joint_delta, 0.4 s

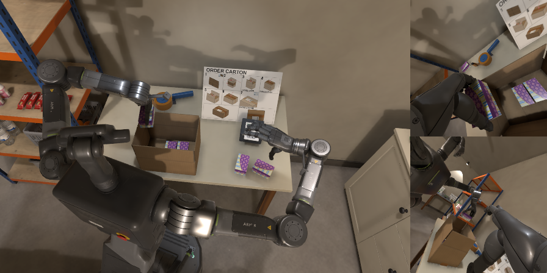R joints 45 73 -32 77 -22 95 99, 380 -364 1171, 0 71 -71, 0 71 71, 96, tips 15 -36 106, 21 130 107, 4 131 108, -12 131 105, -30 124 85. L joints 116 34 -105 117 -96 93 -76, 405 134 1114, -20 3 -98, -88 -43 17, 95, tips 15 9 124, 21 -102 125, 4 -100 126, -13 -101 122, -28 -97 106. Torso joints 371. Base. Camera -220 -386 2047, 53 21 -82, 37 -93 0

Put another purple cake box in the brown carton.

R500501500502501498501500t500500500i500501500m500500501l500501499 L485477484518455469469485t500476504i500514503m500505500r500504501l500500500 B500500500
